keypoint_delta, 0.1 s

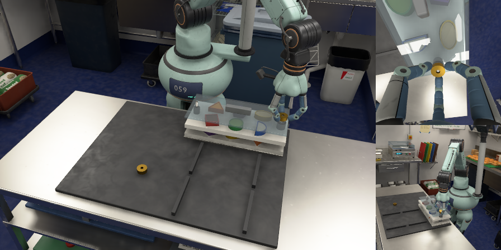R 289 592 819, 0 100 1, 86 0 50, 29, tips 0 -23 147, 20 12 146, -18 12 146. Base. Camera 711, 0 61 79, 100 0 0

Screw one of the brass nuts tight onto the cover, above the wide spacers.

R501500500518500486479500513t500500500i500500500m500500500
